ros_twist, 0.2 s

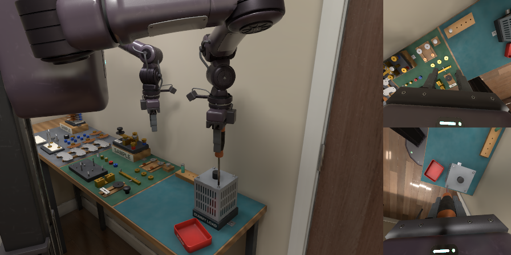R 436 -33 301, 0 0 -100, 64 77 0, 29. L 314 341 248, 0 0 -100, -9 -100 0, 44. Base. Camera 116 -721 647, 30 88 -36, 94 -33 -1

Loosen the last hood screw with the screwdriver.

right_twist: {linear: {x: 0.001, y: 0.005, z: 0.001}, angular: {x: 0.04, y: 0.00, z: -2.06}}
right_gripper: {position: 0.000}
left_twist: {linear: {x: 0.000, y: 0.000, z: 0.000}, angular: {x: 0.00, y: 0.00, z: 0.00}}
left_gripper: {position: 0.044}
cmd_vel: {linear: {x: 0.000, y: 0.000}, angular: {z: 0.00}}
